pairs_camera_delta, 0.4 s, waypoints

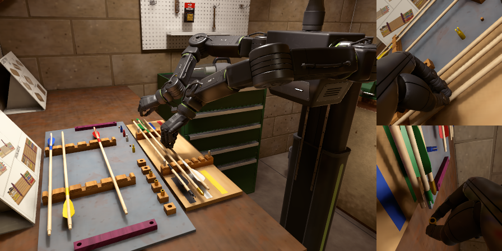R -199 -49 1205, -37 51 78, -89 3 -45, 1, tips 13 28 104, 14 47 106, 6 37 58, -8 35 51, -18 33 46. L -62 68 918, -2 93 36, 90 -13 41, 0, tips 12 -36 105, 20 -42 105, 5 -43 104, -8 -34 52, -18 -33 48. Base. Camera 445, 1 -93 -36

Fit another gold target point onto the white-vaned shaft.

R: position x=-1 y=+12 z=-4 rotation rx=+0.0 ry=+0.0 rz=-0.1 grip=-1 thumb thumb_x=+1 thumb_y=+6 thumb_z=-2 index index_x=+1 index_y=-5 index_z=-2 middle middle_x=+0 middle_y=+0 middle_z=+0 ring ring_x=+0 ring_y=+0 ring_z=+0 little little_x=+0 little_y=+0 little_z=+0 | L: position x=+2 y=+15 z=+6 rotation rx=+0.2 ry=+0.2 rz=-0.5 grip=+1 thumb thumb_x=+2 thumb_y=-10 thumb_z=-3 index index_x=-1 index_y=+3 index_z=-1 middle middle_x=+0 middle_y=+4 middle_z=-1 ring ring_x=+0 ring_y=+0 ring_z=+0 little little_x=+1 little_y=+0 little_z=+0 | base forward=+0 left=+0 turn_left=+0.0
